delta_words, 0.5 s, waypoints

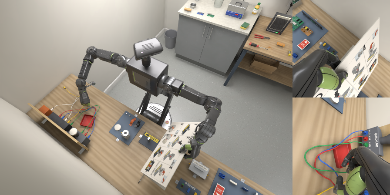R -608 1253 735, -35 94 5, 41 20 -89, 14, tips 17 27 106, 17 67 108, 6 43 74, -10 40 66, -21 39 60. L 148 961 230, -67 72 19, -31 -50 81, 0, tips 22 -46 121, 23 -59 124, 6 -52 122, -10 -43 56, -22 -42 51. Base. Camera 1364, -5 85 53, 100 5 0

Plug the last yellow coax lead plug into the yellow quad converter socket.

R left 1 away 5 tipnear 1 ccw 5 open 1t500500500i500501500m500500500r500500499l500500500 L up 1 tipaway 0t497459467i496526486m499519487r500499500l501501501
